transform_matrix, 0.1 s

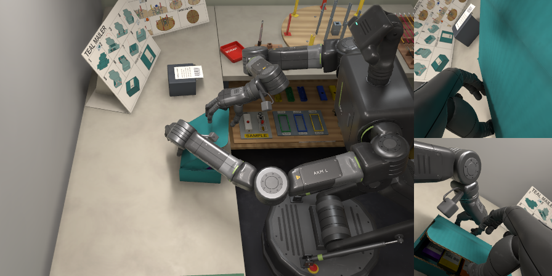R 501 4 961, 24 5 -97, 97 -7 24, 60, tips 15 9 124, 24 84 125, 6 84 125, -10 40 66, -22 39 59. L 643 0 821, 15 -4 -99, -6 100 -5, 42, tips 15 -18 124, 24 -75 125, 6 -75 125, -10 -40 66, -21 -39 60. Base. Camera 572 926 1922, -2 -66 -75, -100 0 2
right matrix: 0.057 0.968 0.243 0.501 0.996 -0.071 0.049 0.004 0.065 0.240 -0.969 0.961; gripper: 0.060; thumb: 0.015 0.009 0.124; index: 0.024 0.084 0.125; middle: 0.006 0.084 0.125; ring: -0.010 0.040 0.066; little: -0.022 0.039 0.059
left matrix: -0.987 -0.056 0.148 0.643 -0.062 0.997 -0.037 0.000 -0.146 -0.045 -0.988 0.821; gripper: 0.042; thumb: 0.015 -0.018 0.124; index: 0.024 -0.075 0.125; middle: 0.006 -0.075 0.125; ring: -0.010 -0.040 0.066; little: -0.021 -0.039 0.060
base: 0.000 0.000 0.000

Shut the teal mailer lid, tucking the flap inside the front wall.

right matrix: 0.061 0.981 0.183 0.515 0.995 -0.073 0.061 0.003 0.073 0.178 -0.981 0.969; thumb: 0.015 0.010 0.124; index: 0.023 0.084 0.125
left matrix: -0.987 -0.056 0.148 0.644 -0.062 0.997 -0.036 0.000 -0.146 -0.045 -0.988 0.822; thumb: 0.014 -0.018 0.124; little: -0.021 -0.040 0.059
